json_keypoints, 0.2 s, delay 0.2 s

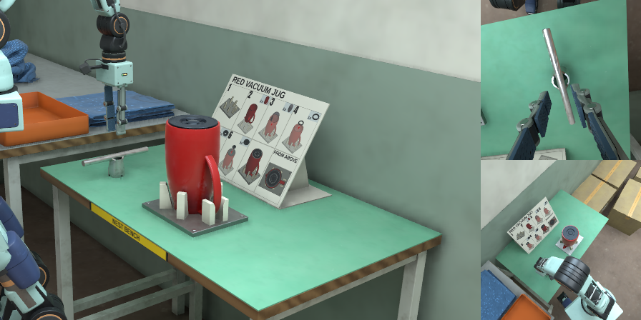R 377 116 869, 1 0 -100, -32 95 0, 36. Base. Camera -118 -1653 1391, 43 85 -32, 90 -44 5
{"arm": {"points": [375.9, 115.6, 988.7, 386.4, 89.5, 868.7, 368.5, 142.4, 868.6]}, "base": [0.0, 0.0, 0.000]}

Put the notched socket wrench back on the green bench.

{"arm": {"points": [376.4, 115.6, 1023.4, 393.1, 68.4, 903.5, 361.0, 163.2, 903.4]}, "base": [0.0, -0.2, 0.000]}
